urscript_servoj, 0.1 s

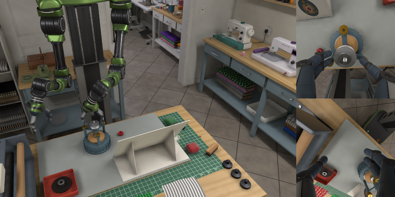R joints 25 0 122 -14 -85 -162, 441 -421 1071, -1 0 -100, -68 73 1, 90, tips 0 -54 146, 12 53 146, -12 53 147. L joints -34 25 82 34 -91 118, 510 -141 1039, 1 4 -100, -21 -98 -4, 68, tips 0 43 145, 12 -42 147, -12 -42 146. Torso joints 779. Base. Camera 1696 -336 1971, -76 35 -55, 42 91 0
servoj([0.4408, -0.0065, 2.1374, -0.2442, -1.4787, -2.8197]) # right
rq_move(74) # right
set_thumb([0.000, -0.054, 0.146]) # right
set_index([0.012, 0.053, 0.146]) # right
set_middle([-0.012, 0.053, 0.147]) # right
servoj([-0.5989, 0.4430, 1.4348, 0.6002, -1.5837, 2.0589]) # left
rq_move(118) # left
set_thumb([0.000, 0.043, 0.145]) # left
set_index([0.012, -0.042, 0.147]) # left
set_middle([-0.012, -0.042, 0.146]) # left
set_torso([0.779])
set_base([0.000, 0.000, 0.0000])

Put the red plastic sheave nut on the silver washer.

rq_move(73) # right
set_index([0.012, 0.052, 0.146]) # right
servoj([-0.5932, 0.4591, 1.4970, 0.6062, -1.6507, 2.1045]) # left
rq_move(135) # left
set_thumb([0.000, 0.038, 0.145]) # left
set_index([0.012, -0.037, 0.147]) # left
set_middle([-0.012, -0.037, 0.146]) # left
set_base([0.000, 0.000, 0.0004])
